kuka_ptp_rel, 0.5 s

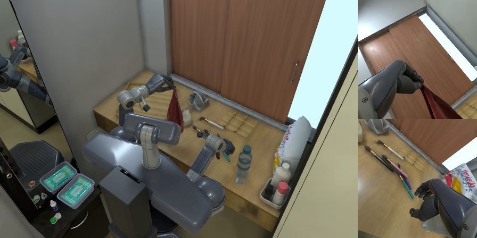R joints -66 41 54 101 -38 -85 0, 504 -42 899, 0 0 -100, 100 -4 0, 39, tips 14 20 125, 21 74 126, 4 74 125, -12 75 121, -28 76 109. L joints 47 52 -10 127 61 -78 2, 468 246 1247, 78 -29 -55, -52 19 -83, 0, tips 14 -41 125, 25 -48 125, 4 -48 125, -12 -47 121, -28 -49 110. Torso joints 551. Base. Camera -453 -498 2235, 55 43 -72, 60 -80 -1

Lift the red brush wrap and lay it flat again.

; hold
